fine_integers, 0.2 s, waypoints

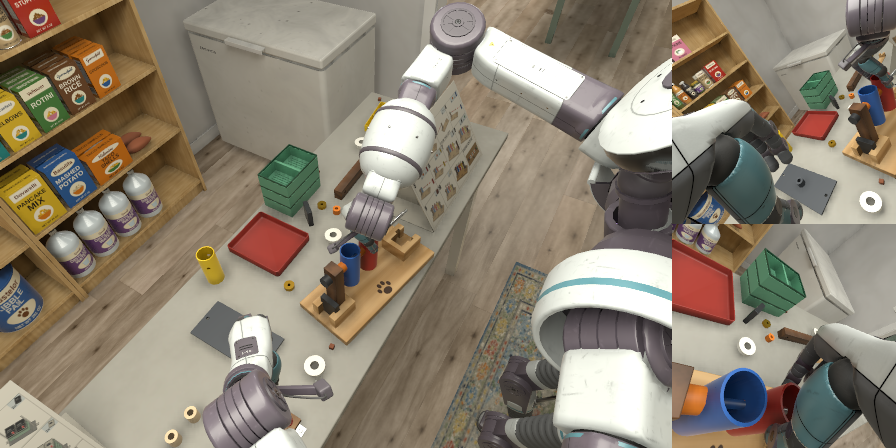R 567 5 1004, -18 -22 -96, 79 -61 -1, 28, tips 21 24 153, 22 89 155, 9 55 78. L 532 435 1151, 15 -15 -98, -77 60 -22, 47, tips 21 -24 153, 33 -91 155, 9 -92 155. Base. Camera 208 632 1907, 38 -53 -76, -85 -53 -6
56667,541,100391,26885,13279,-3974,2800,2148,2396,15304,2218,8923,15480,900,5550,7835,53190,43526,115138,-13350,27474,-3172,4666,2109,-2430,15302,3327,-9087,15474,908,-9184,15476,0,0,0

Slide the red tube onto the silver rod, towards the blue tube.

56663,555,100461,26889,13283,-3968,1350,2199,2746,15254,2268,8523,15430,901,5552,7826,53174,43528,115140,-13350,27474,-3174,4689,2102,-2438,15302,3324,-9083,15476,910,-9174,15473,-1,-1,0
